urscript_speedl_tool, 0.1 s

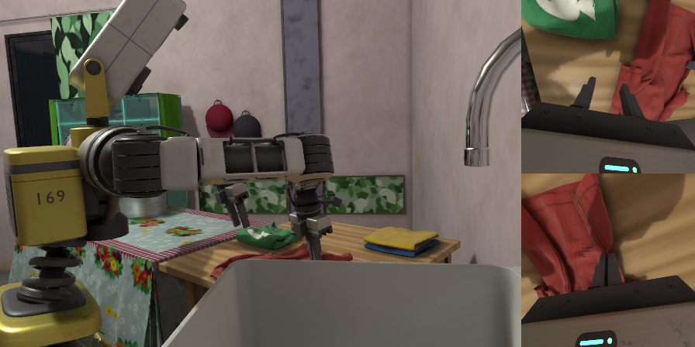R 128 360 1074, 13 99 8, 56 -1 -83, 2. L -72 293 1219, 26 97 6, 56 -10 -82, 44. Base. Camera 400, -1 12 99, 100 5 0

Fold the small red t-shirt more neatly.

speedl(in_tool([-0.007, 0.010, 0.038, 0.00, 0.00, 0.00]), a=5) # right
rq_move(255) # right
speedl(in_tool([0.000, 0.000, 0.000, 0.00, 0.00, 0.00]), a=5) # left
rq_move(153) # left
set_base([0.000, 0.000, 0.00])
